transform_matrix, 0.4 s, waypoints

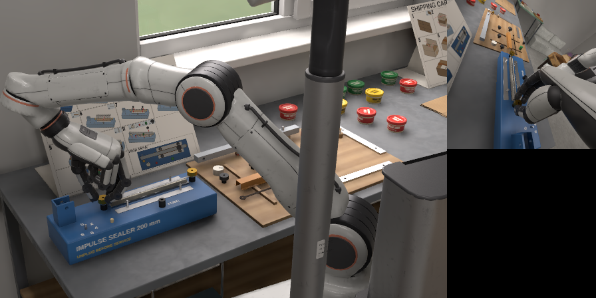R 527 328 105, 1 0 -100, -37 -93 0, 13, tips 20 50 176, 34 84 177, 9 83 177, -14 60 80, -31 60 72. Base. Camera -729 631 887, 80 -39 -47, -43 -90 1
matrix: 0.930 -0.367 0.008 0.527 -0.367 -0.930 -0.001 0.328 0.008 -0.002 -1.000 0.105; gripper: 0.013; thumb: 0.020 0.050 0.176; index: 0.034 0.084 0.177; middle: 0.009 0.083 0.177; ring: -0.014 0.060 0.080; little: -0.031 0.060 0.072
base: 0.000 0.000 0.000

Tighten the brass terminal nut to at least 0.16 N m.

matrix: 0.392 -0.920 -0.004 0.529 -0.920 -0.392 -0.004 0.326 0.003 0.005 -1.000 0.102; gripper: 0.001; thumb: 0.024 0.062 0.172; index: 0.033 0.080 0.176; middle: 0.008 0.079 0.175; ring: -0.014 0.060 0.079
base: 0.000 0.001 0.000
